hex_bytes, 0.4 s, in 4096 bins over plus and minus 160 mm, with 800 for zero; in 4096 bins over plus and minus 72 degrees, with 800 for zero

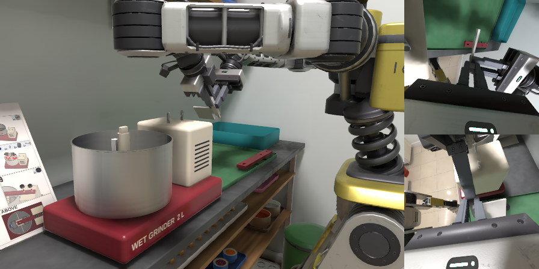R 39 92 928, -36 71 -61, -86 0 51, 13. L 25 80 909, 37 70 61, 35 -71 61, 11. Base. Camera 348, 0 20 98, 100 -3 0

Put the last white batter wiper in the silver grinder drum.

7F77F87FD800800800BCD800800800800800800FFF800800800
